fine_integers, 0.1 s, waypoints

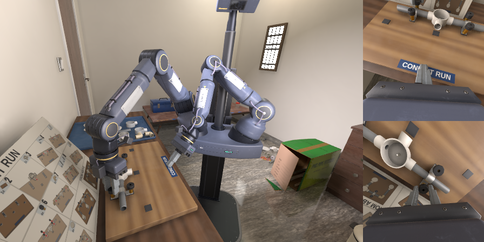R 568 -342 61, 0 0 -100, 22 97 0, 26. L 352 -203 35, 50 -46 -73, -67 -74 1, 0. Base. Camera 938 -38 478, -91 -19 -36, -22 98 4
56761,-34208,6060,3536,31208,26,2586,35185,-20260,3549,25134,-9663,9865,0,0,0,0

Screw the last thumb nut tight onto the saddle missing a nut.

56713,-34158,6108,10598,29576,32,2030,34679,-19486,1826,25566,-9876,9319,41,-23,-10,1
